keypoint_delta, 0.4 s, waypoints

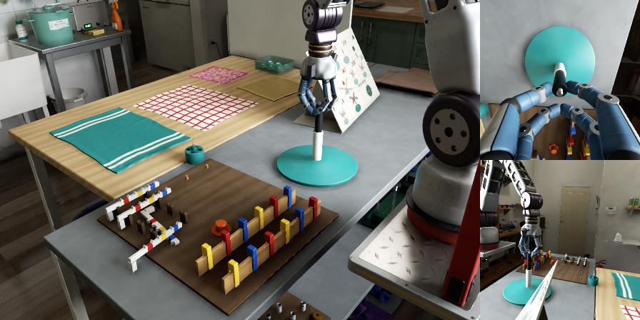R 194 447 1068, 0 100 -1, 80 0 -60, 14, tips 18 -15 146, 18 15 146, -18 5 142, -18 -5 143. Base. Camera 1499, -2 49 87, 100 4 0

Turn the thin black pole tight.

R500488500497500503504500497t500498499i500501500m500501500r500499500 B500500499
